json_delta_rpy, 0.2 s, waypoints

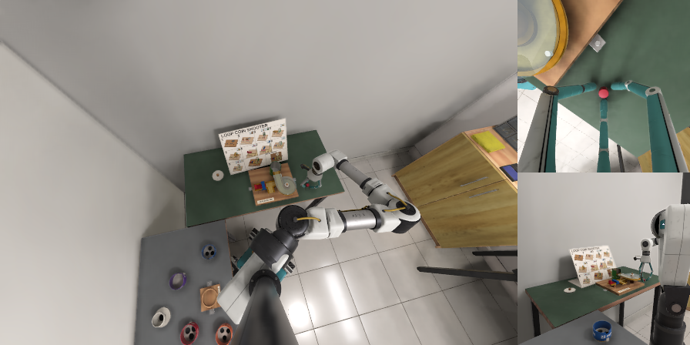R 92 -569 12, 0 0 -100, -38 -93 0, 33, tips 0 -23 199, 20 12 199, -20 12 199. Base. Head -48 64. Camera 48 -57 1048, 29 -32 -90, -74 -67 0

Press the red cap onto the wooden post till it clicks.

{"arm": {"position": {"x": -0.7, "y": 0.5, "z": -0.5}, "thumb": {"thumb_x": 0.0, "thumb_y": -0.1, "thumb_z": 0.0}, "index": {"index_x": 0.1, "index_y": 0.0, "index_z": -0.1}, "middle": {"middle_x": 0.5, "middle_y": -0.4, "middle_z": -0.1}}, "base": {"forward": -0.1, "left": 0.0, "turn_left": 0.0}, "head": {"pan": 0.1, "tilt": 0.0}}
